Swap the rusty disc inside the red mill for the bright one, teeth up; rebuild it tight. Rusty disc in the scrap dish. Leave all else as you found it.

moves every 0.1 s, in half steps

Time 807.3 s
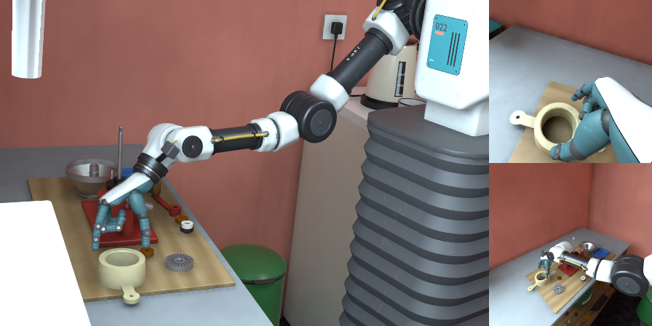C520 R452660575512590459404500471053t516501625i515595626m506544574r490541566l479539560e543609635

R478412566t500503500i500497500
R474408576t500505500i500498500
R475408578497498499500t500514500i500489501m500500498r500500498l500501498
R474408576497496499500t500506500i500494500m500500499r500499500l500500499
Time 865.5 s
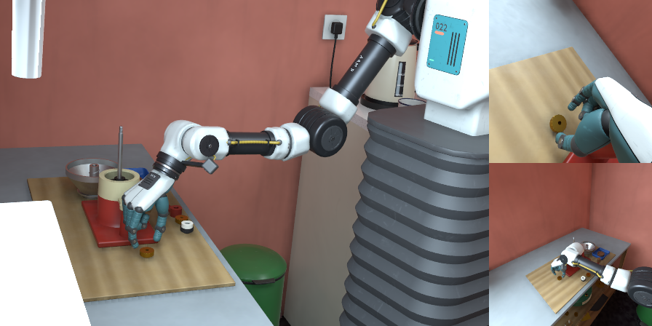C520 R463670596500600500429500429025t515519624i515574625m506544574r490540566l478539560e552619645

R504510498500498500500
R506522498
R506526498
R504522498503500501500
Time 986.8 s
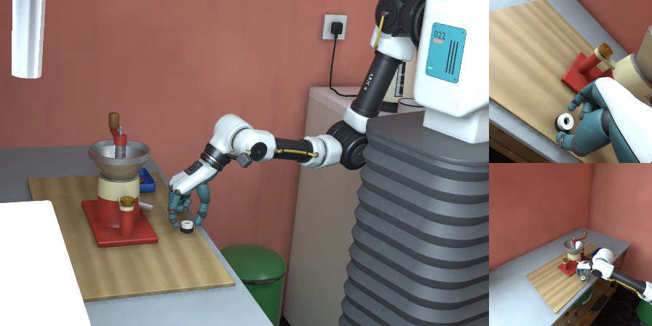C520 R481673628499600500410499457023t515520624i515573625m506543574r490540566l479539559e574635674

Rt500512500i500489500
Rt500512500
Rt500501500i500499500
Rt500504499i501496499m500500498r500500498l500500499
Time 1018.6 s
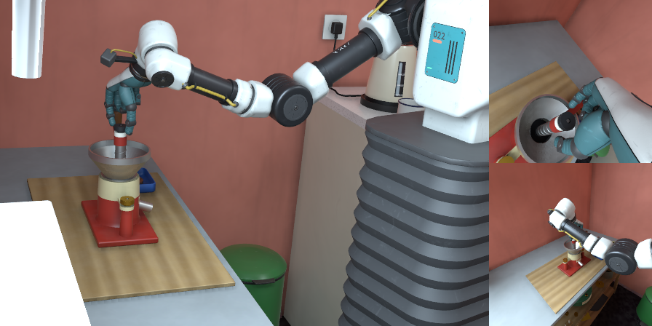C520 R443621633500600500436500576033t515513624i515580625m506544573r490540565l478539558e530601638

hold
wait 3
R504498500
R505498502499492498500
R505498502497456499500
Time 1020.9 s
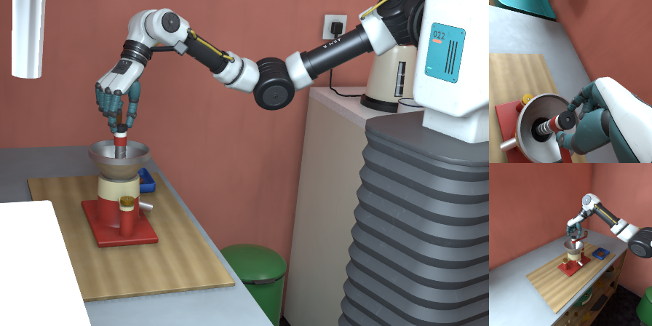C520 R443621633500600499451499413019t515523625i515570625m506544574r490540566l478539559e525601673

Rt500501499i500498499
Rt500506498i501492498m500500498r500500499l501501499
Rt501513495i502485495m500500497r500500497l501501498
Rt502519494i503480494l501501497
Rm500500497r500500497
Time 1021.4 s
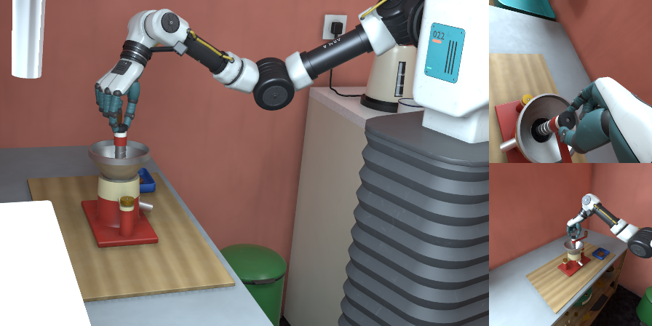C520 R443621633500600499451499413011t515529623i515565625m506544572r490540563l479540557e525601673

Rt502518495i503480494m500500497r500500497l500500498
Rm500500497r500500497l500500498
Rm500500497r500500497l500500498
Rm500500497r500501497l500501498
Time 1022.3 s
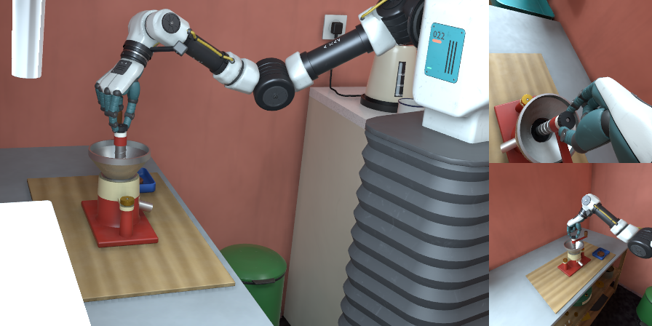C520 R443621633501600499447500415011t515529624i515565625m507544564r490541557l478541551e525601673

R504496500502544499500
R504496500500550500500m500501499r499502499
R503496501500552500500
R503496501501552502500
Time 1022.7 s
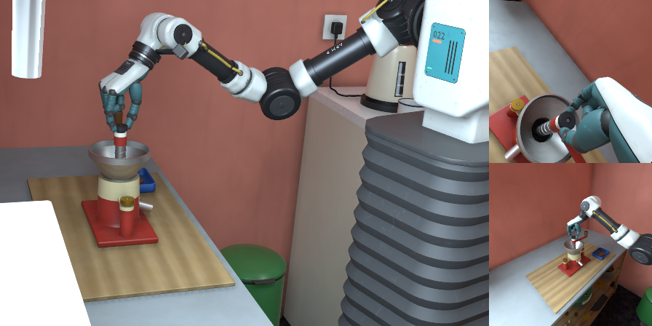C520 R443621633501600499422500438011t513529624i516565625m507545562r490543556l478542551e529606672

R503496501503550501500
R503496501502550499500t506518494
R503496501502552499500
R503496503500552500500
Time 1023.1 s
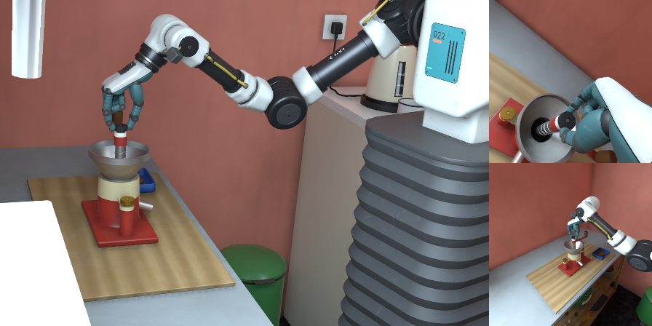C520 R443621633501600499405500468012t513528624i516565625m507545562r490543556l478542551e531610666

R503496503500544500500
R503496501502532499500
R504496500502522499500
R505496502502518499500t507519494i502481493
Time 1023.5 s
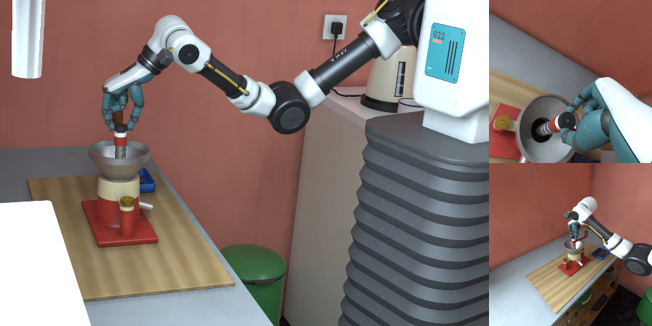C520 R443621633500600499401500488012t512528623i516565625m507545562r490543556l478542551e533611661

R505496502502518499500
R503496503502518499500t509519494
R503496503500516500500
R505496502500516500500
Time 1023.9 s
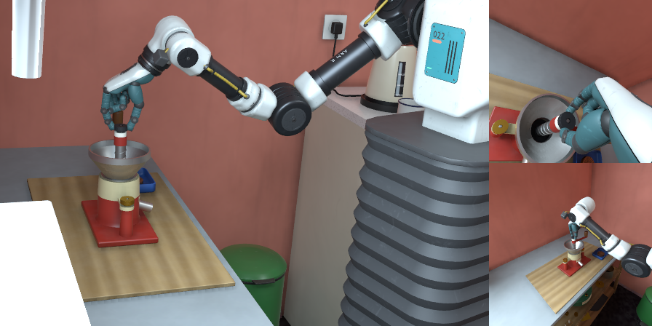C520 R443621633500600499400500499012t513528623i516565625m507545562r490543556l478542551e533611658

R504496500500496500500
hold
hold
hold
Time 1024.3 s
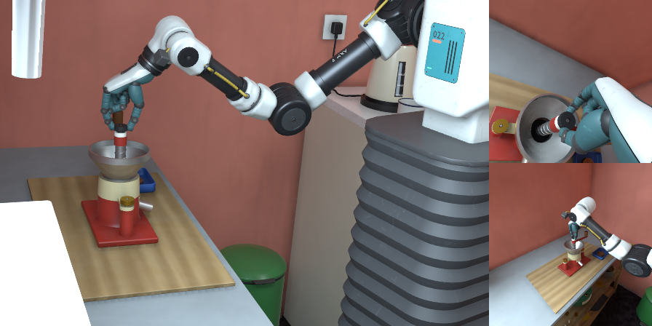C520 R443621633500600499400500497012t514528624i515565625m507545562r490543556l478542551e533611658

hold
R504496498500500500500
hold
Rt509519494i503482494
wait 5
Rt507517496i501484495
Rt503507498i500493498
Rt500499500i500501500
Rt501497500i501503500
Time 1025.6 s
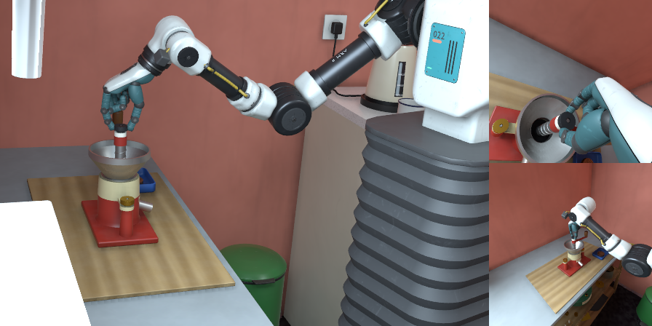C520 R443621633500600499400500496013t513527624i516566625m507545562r490543556l478542551e533611658

Rt501495500i501504500
Rt502492500i500508500m500499504r500498504l500499503
Ri499507500m500498507
Rt500496500m500498508r500498507l501498506
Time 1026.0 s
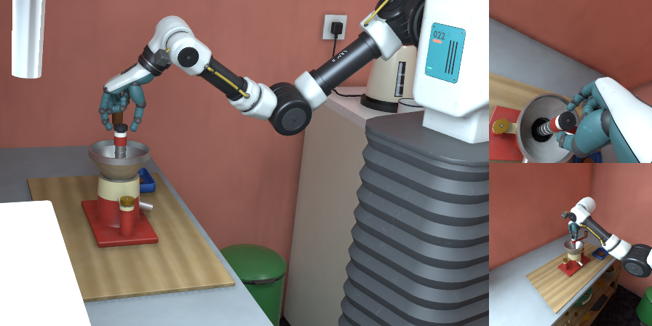C520 R443621633501600499400501496024t515520624i517573625m507544566r490541559l478541553e533611658

R502494499i499501500m500500506r500500504l500499503
R502480499m500501505r500500504l500500503
R504464500t500496500i499504500l500500502
R515444509500496500500t500486500i499515500r500500502
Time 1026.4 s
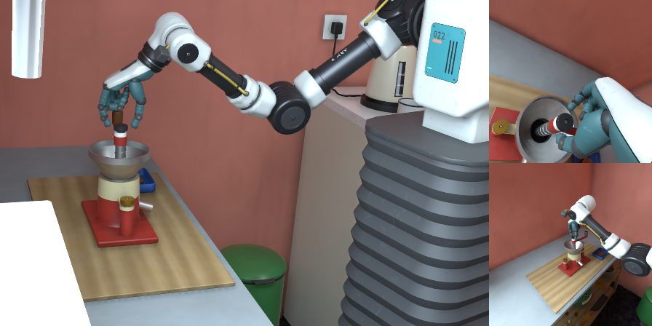C520 R443618633500600499400500496027t515518624i515575625m507544573r490541564l478540557e532610657

R529432518502490499500r500500502
R553434536500480500500t500490500l501500501
R577444552500472500500r500499501
R587462561500468500500r500499501
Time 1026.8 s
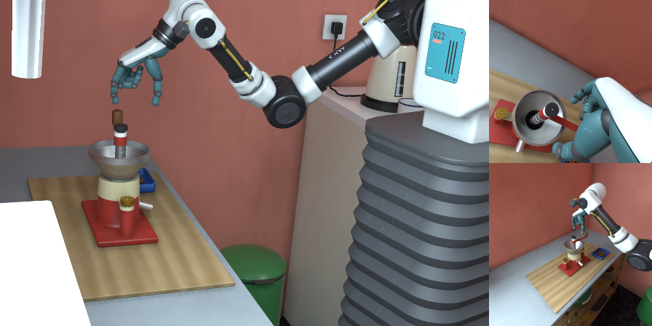C520 R452607639500600499401500485047t515505624i515589625m507544574r490541565l479540559e531610669

R583470556500468500500l500499501
R568480542499474498500
R548486525499482498500
R529492512499490498500
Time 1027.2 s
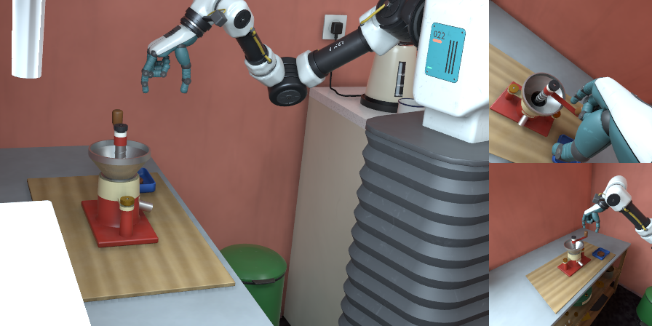C520 R465603649500600500405500467048t515504624i515589625m507544574r490540566l478539560e535603700

hold
hold
hold
hold
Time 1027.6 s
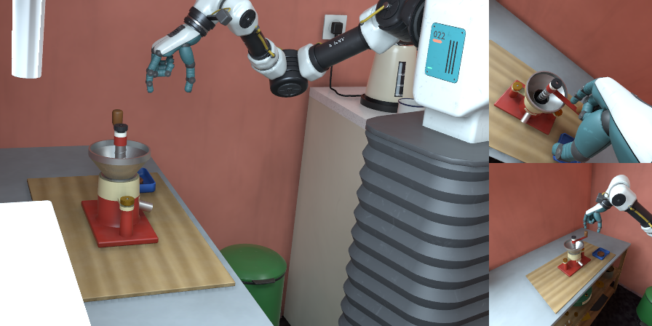C520 R466602649500600499406500466048t515504624i515589625m507544574r490540566l478539560e536601704

hold
hold
hold
R501498497
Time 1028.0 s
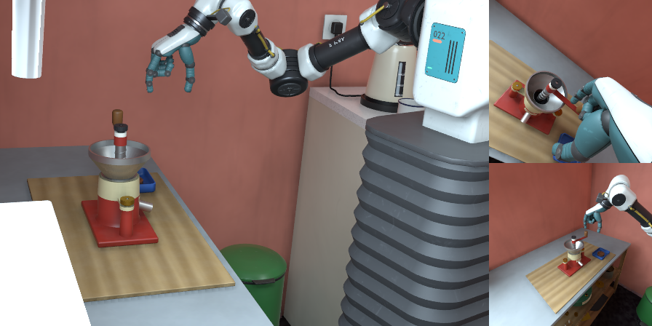C520 R466602650500600499406500466048t515504624i515589625m507544574r490540566l478539560e536601704

hold
hold
hold
hold
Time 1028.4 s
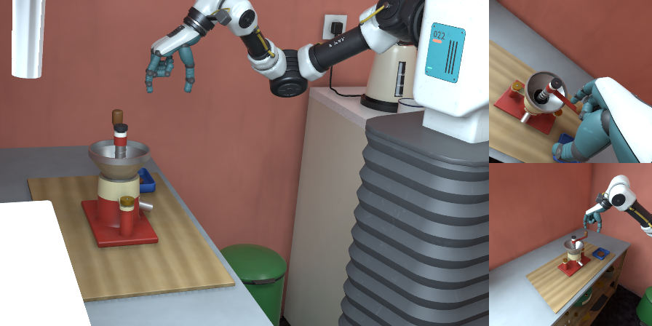C520 R466603650500600499406500466048t515504624i515589625m507544574r490540566l478539560e536601704

done
